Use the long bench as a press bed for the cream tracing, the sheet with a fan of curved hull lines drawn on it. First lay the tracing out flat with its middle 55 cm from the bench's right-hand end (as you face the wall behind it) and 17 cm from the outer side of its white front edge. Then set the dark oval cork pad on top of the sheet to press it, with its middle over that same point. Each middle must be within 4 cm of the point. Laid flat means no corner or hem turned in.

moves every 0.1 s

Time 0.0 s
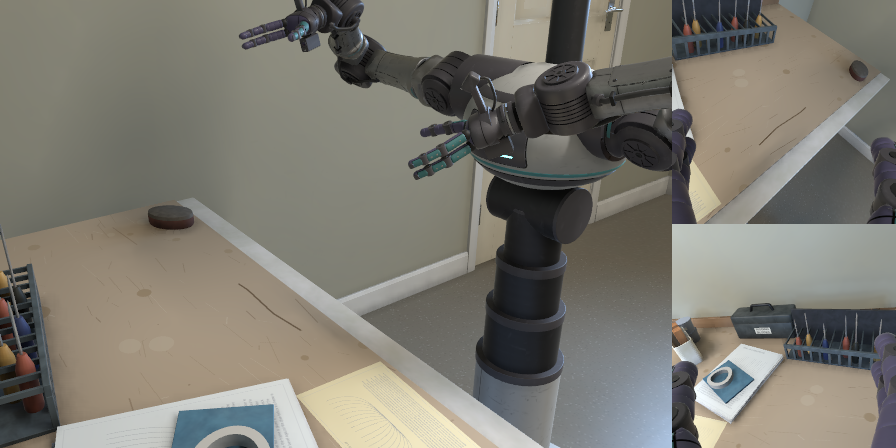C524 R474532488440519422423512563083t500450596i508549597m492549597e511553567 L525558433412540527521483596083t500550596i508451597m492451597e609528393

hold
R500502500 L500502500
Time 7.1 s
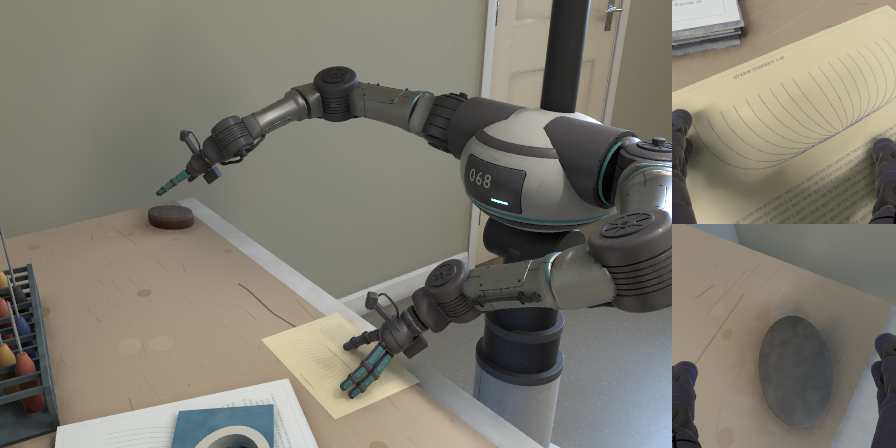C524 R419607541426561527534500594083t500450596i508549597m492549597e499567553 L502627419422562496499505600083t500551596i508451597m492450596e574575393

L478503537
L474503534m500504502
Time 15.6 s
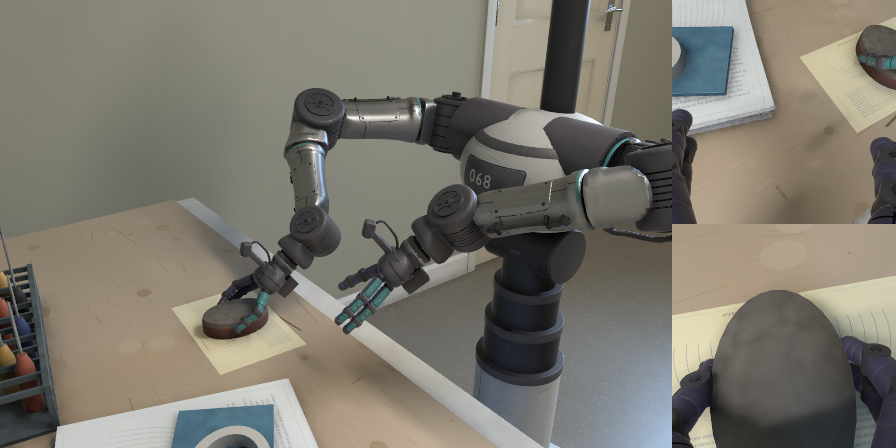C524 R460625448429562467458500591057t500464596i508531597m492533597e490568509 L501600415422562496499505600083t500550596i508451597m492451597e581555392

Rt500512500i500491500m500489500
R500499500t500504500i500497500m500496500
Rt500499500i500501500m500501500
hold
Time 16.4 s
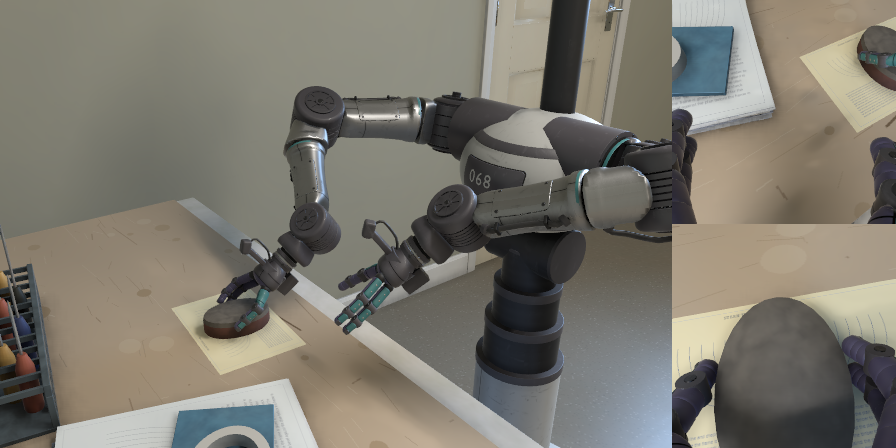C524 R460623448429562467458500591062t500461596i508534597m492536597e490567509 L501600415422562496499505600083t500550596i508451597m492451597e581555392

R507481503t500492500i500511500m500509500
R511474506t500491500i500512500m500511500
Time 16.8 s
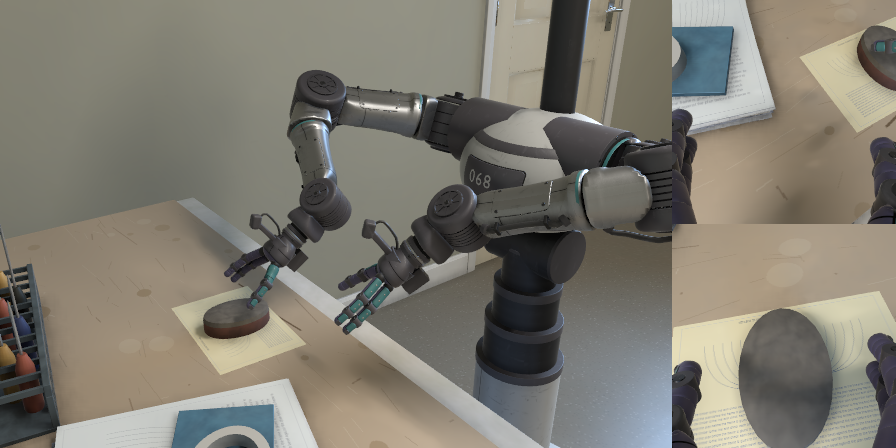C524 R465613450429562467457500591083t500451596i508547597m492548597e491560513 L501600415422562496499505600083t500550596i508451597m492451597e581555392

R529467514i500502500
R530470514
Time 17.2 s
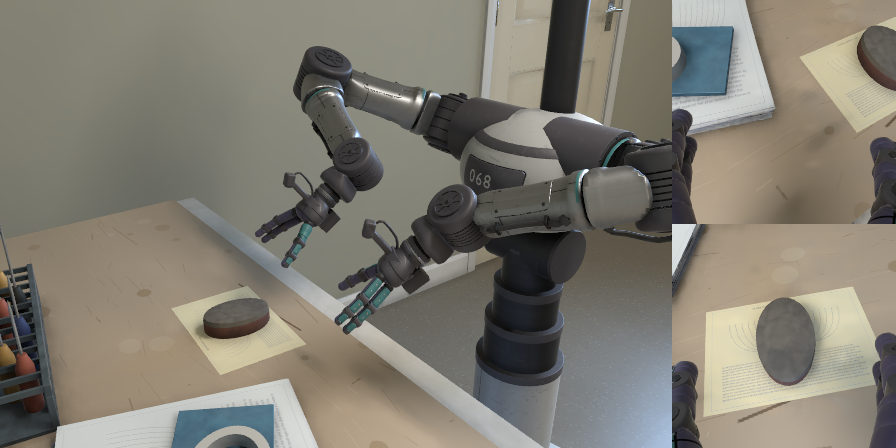C524 R477600456429562467457500590083t500450596i508549597m492550597e493552519 L501600415422562496499505600083t500550596i508451597m492451597e581555392

R512489506
hold
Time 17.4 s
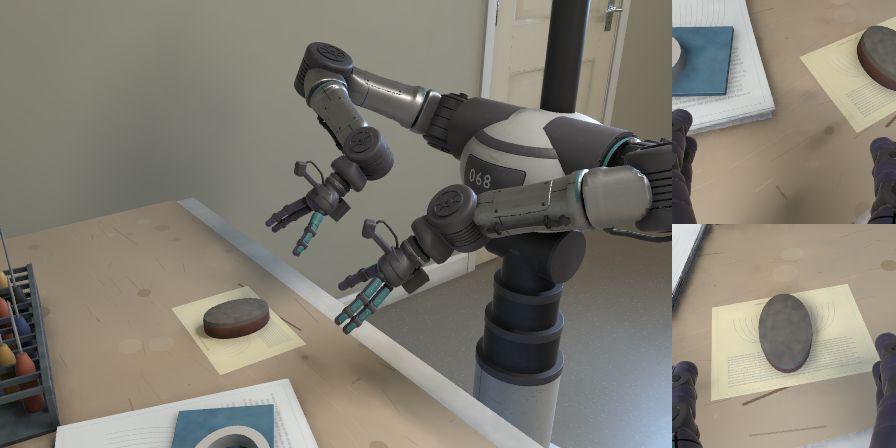C524 R480597457429562467457500590083t500450596i508549597m492550597e493551520 L501600415422562496499505600083t500550596i508451597m492451597e581555392

hold
R500500500
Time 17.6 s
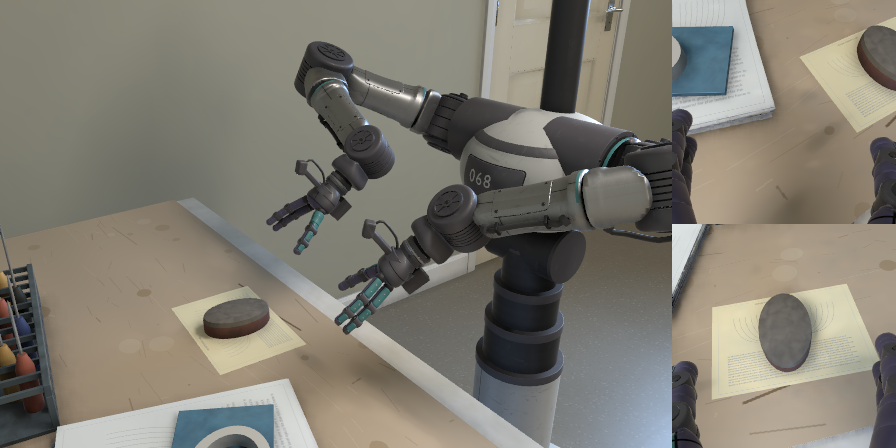C524 R480597457429562467458500591083t500450596i508549597m492550597e493550520 L501600415422562496499505600083t500550596i508451597m492451597e581555392

hold
hold
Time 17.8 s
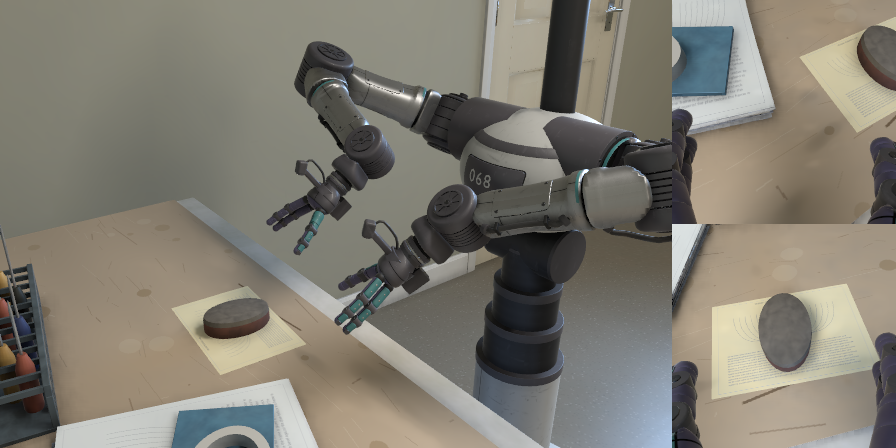C524 R480597457429562467458500591083t500450596i508549597m492550597e493550520 L501600415422562496499505600083t500550596i508451597m492451597e581555392

hold
R501500500
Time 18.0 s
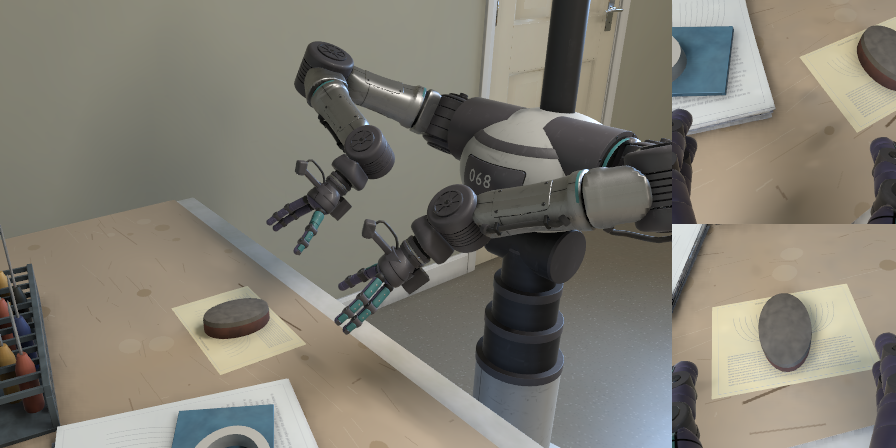C524 R480597457429562467458500591083t500450596i508549597m492550597e493550520 L501600415422562496499505600083t500550596i508451597m492451597e581555392

hold
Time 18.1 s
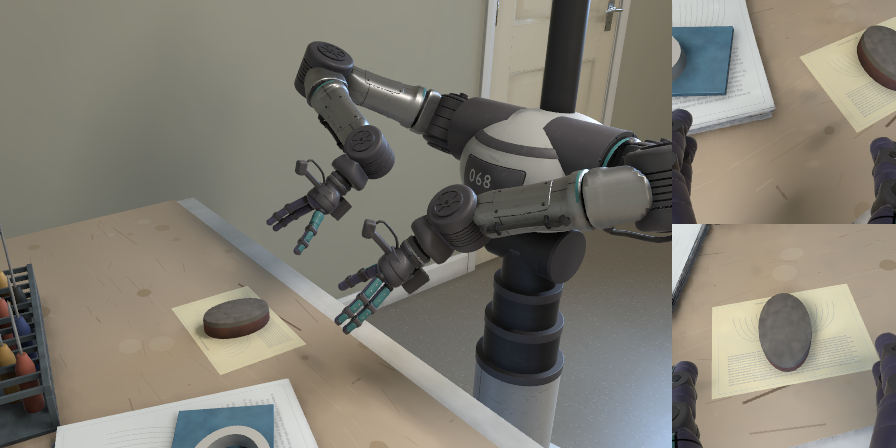C524 R480597457429562467458500591083t500450596i508549597m492550597e493550520 L501600415422562496499505600083t500550596i508451597m492451597e581555392

hold
hold
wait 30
done
